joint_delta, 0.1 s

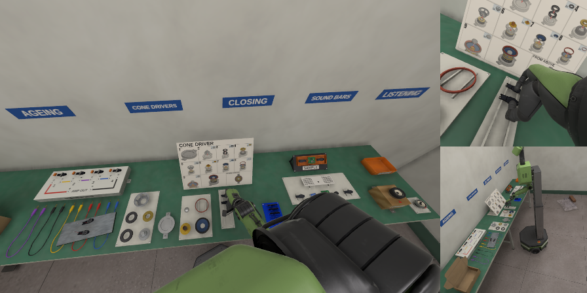R joints -22 6 95 -33 30, 360 -190 31, 11 21 -97, 93 -36 2, 16, tips 17 25 106, 17 69 108, 6 44 74, -10 40 66. Torso joints 907. Base. Camera 119 -34 857, 57 -28 -77, -44 -90 0

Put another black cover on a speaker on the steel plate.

R505500472522500500t500500500i499500500m501500500r500500500 B500500500
